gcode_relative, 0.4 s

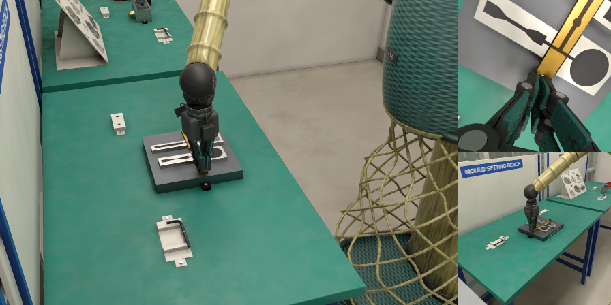R 741 115 63, -1 1 -100, -94 -33 1, 3. Camera 873 1239 852, -15 -82 -56, -98 18 0

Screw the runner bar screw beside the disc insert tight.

G91 G1 X-0.1 Y-0.4 Z0.0 A-0.2 B0.0 C-47.4 S0.0
